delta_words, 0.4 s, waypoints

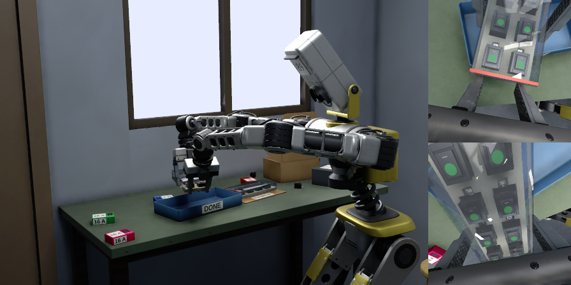R -91 429 1788, 8 97 -24, 96 0 29, 89. L -64 435 1694, -14 88 45, 96 0 29, 50. Base. Camera 557, 0 16 99, 100 3 0

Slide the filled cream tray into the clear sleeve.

R up 1 near 1 tipaway 0 close 3 L right 10 up 8 near 33 tipaway 0 B500500500
